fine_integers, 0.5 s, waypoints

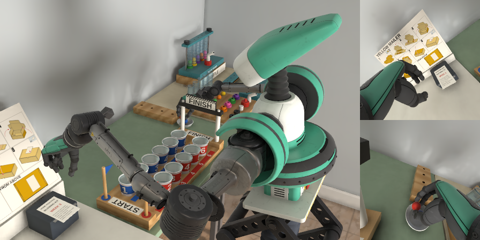R 592 -423 55, 22 24 -95, 97 -18 18, 18, tips 15 29 124, 24 64 125, 6 62 125, -10 41 61, -22 40 55. L 491 435 311, 5 0 -100, -100 -1 -5, 28, tips 15 -25 124, 24 -68 125, 6 -69 125, -10 -40 66, -21 -39 59. Base. Camera -241 1103 998, 42 -76 -49, -87 -50 2
59204,-42335,5480,-23342,-19797,-4994,1828,1520,2933,12410,2418,6360,12542,632,6162,12485,-1009,4097,6089,-2154,3969,5516,49124,43450,31088,-22076,21782,-541,2818,1486,-2515,12439,2374,-6817,12524,595,-6850,12544,-977,-4022,6586,-2138,-3919,5922,0,0,0

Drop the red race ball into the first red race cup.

59223,-42193,8211,-23253,-19893,-4857,358,1586,3304,12337,2373,6095,12479,631,6058,12452,-1018,4116,6066,-2061,3958,5590,49117,43463,31094,-22076,21781,-544,2809,1498,-2511,12441,2372,-6822,12523,593,-6856,12541,-982,-4052,6519,-2159,-3975,5841,0,-2,-4
